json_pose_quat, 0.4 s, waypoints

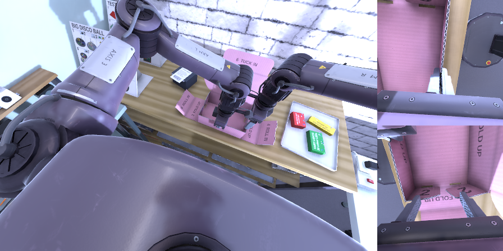R 501 -114 87, 5 0 -100, 100 0 5, 78. L 431 8 53, 1 0 -100, -100 0 -1, 3. Base. Head 24 62. Camera 105 26 601, 42 19 -89, 41 -91 0
{"right": {"position": [0.501, -0.114, 0.087], "rotation": [0.017, 0.708, 0.705, 0.018], "gripper": 0.078}, "left": {"position": [0.431, 0.008, 0.053], "rotation": [0.003, -0.706, 0.708, -0.005], "gripper": 0.003}, "base": [0.000, 0.000, 0.000], "head": [0.423, 1.090]}

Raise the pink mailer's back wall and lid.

{"right": {"position": [0.497, -0.116, 0.072], "rotation": [0.000, 0.706, 0.708, 0.002], "gripper": 0.071}, "left": {"position": [0.433, 0.009, 0.045], "rotation": [0.001, -0.707, 0.707, 0.000], "gripper": 0.000}}
